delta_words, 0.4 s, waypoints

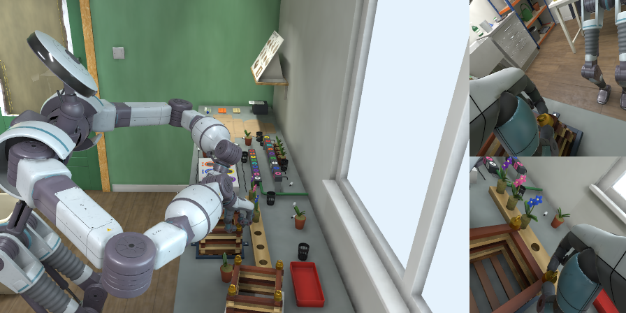R 45 859 1212, 0 100 -1, 81 1 59, 10, tips 24 36 133, 26 78 136, 9 56 79. L -92 859 1334, 0 100 2, 62 -1 78, 10, tips 24 -37 133, 26 -79 135, 9 -56 79. Base. Camera 976, 1 42 91, 100 -3 0

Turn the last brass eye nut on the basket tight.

R right 2 up 1 away 1 ccw 33 open 6t500496500i500503499m500500500 L right 2 away 3 ccw 42 tipright 1 open 4t501503500i500497500m500500500 B500500500
